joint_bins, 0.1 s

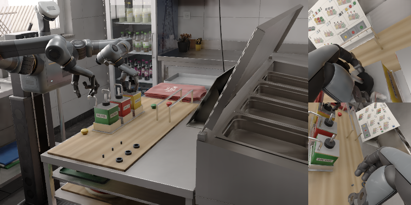R joints 80 104 -66 111 128 -63 -31, 526 -318 245, 1 0 -100, 59 81 1, 36, tips 17 21 124, 26 73 125, 6 73 125, -13 40 66. L joints 74 65 -69 135 54 -95 100, 508 98 154, -1 1 -100, -96 -26 1, 24, tips 17 -18 123, 26 -74 125, 6 -44 74, -13 -40 66. Torso joints 636. Base. Camera 1389 -1451 649, -41 86 -31, 90 43 -2

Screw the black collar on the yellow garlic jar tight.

128 128 128 128 128 128 128 97 128 128 128 128 128 128 128 128 128 128 128 128 128 128 128 128 128 128 128 49 128 128 128 128 129 128 128 128 128 128 128 128 128 128 128 128
